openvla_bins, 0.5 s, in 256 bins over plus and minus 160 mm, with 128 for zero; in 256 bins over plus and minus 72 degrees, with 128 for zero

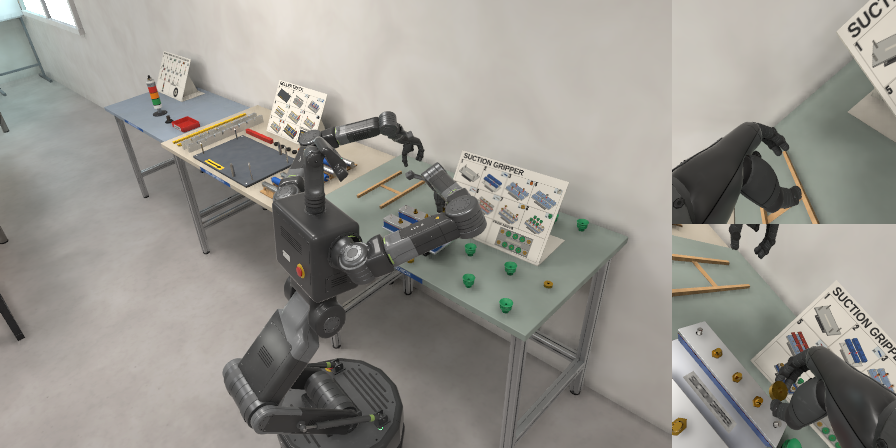R 390 -53 1949, 11 83 55, 53 -51 68, 20, tips 16 27 124, 24 64 126, 6 61 125, -10 42 57, -22 41 52. L 310 -256 2172, 11 83 55, -79 41 -45, 53, tips 15 -13 124, 23 -81 125, 7 -81 125, -10 -40 66, -21 -39 59. Base. Camera 2066, -11 -83 -55

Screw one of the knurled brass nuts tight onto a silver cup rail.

60 101 186 128 125 125 16 128 128 128 128 128 128 128 128 128 128 128 128 128 128 128 128 128 128 128 128 128 142 128 128 128 128 128 128 128 128 128 128 128 128 128 128 128 128 128 128
